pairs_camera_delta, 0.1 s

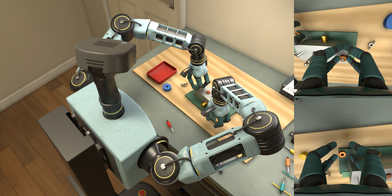R 291 93 1204, 5 61 79, -57 -63 53, 28, tips 19 -22 131, 19 22 131, -19 24 132, -19 -22 131. L 231 -56 1280, 14 71 69, -56 -52 64, 0, tips 19 7 130, 19 -6 130, -19 -16 131, -19 17 131. Base. Camera 1033, -9 -66 -75

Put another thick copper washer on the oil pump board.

R: position x=-1 y=-8 z=-10 grip=-1 thumb thumb_x=+0 thumb_y=+0 thumb_z=+0 index index_x=+0 index_y=+0 index_z=+0 middle middle_x=+0 middle_y=-1 middle_z=+0 ring ring_x=+0 ring_y=+0 ring_z=+0 | L: position x=-2 y=-14 z=-16 rotation rx=+0.0 ry=-0.1 rz=+0.0 thumb thumb_x=+0 thumb_y=-2 thumb_z=-1 index index_x=+0 index_y=+3 index_z=-2 middle middle_x=+0 middle_y=+7 middle_z=-2 ring ring_x=+0 ring_y=-5 ring_z=-2 | base forward=+0 left=+0 turn_left=+0.0
